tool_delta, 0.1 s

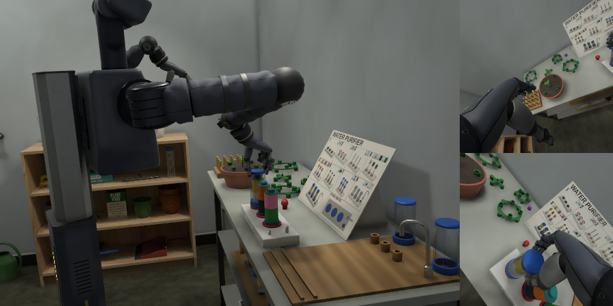R 79 340 1340, -1 100 0, 86 1 52, 49, tips 14 14 124, 24 78 125, 7 78 125, -11 43 56, -22 42 51. L -211 74 1643, 0 100 0, -94 0 -35, 96, tips 15 12 123, 21 -106 124, 4 -106 125, -13 -107 122, -28 -104 102. Base. Camera 502, -1 20 98, 100 5 0

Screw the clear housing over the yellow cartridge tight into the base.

R503501501499500552485t505519497i499493499m499491498r500501500l500500500 L499500501500500500500 B500500500
